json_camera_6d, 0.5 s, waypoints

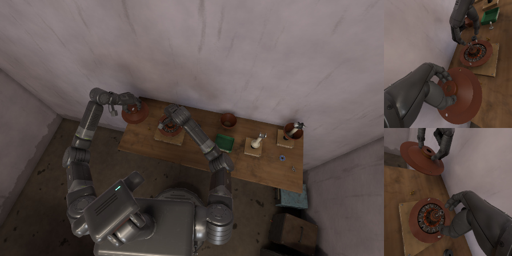R -115 -51 1132, 0 40 92, -52 -78 34, 46, tips 15 17 125, 24 77 126, 6 77 126, -10 40 66, -21 39 60. L -324 -104 1124, 1 41 91, -86 47 -20, 37, tips 15 -21 124, 24 -72 125, 6 -73 125, -10 -43 56, -22 -42 51. Base. Camera 1988, -1 -42 -91
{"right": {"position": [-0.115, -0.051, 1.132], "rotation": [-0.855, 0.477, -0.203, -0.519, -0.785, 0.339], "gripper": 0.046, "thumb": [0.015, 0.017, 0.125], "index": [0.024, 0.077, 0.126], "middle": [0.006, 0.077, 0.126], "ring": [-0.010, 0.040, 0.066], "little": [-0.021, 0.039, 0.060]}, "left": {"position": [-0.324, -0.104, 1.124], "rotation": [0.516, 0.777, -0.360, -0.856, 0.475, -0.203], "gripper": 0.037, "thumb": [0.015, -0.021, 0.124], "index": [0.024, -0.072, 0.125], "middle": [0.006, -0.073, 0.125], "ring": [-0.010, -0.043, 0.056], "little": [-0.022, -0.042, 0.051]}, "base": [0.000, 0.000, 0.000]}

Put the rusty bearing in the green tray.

{"right": {"position": [-0.129, -0.057, 1.135], "rotation": [-0.859, 0.471, -0.204, -0.513, -0.780, 0.360], "gripper": 0.047, "thumb": [0.015, 0.016, 0.125], "index": [0.024, 0.077, 0.126], "middle": [0.006, 0.078, 0.126], "ring": [-0.010, 0.040, 0.066], "little": [-0.021, 0.039, 0.060]}, "left": {"position": [-0.326, -0.104, 1.123], "rotation": [0.517, 0.778, -0.357, -0.856, 0.475, -0.203], "gripper": 0.023, "thumb": [0.018, -0.053, 0.114], "index": [0.021, -0.056, 0.121], "middle": [0.005, -0.057, 0.120], "ring": [-0.010, -0.043, 0.056], "little": [-0.022, -0.042, 0.050]}, "base": [0.000, 0.000, 0.001]}
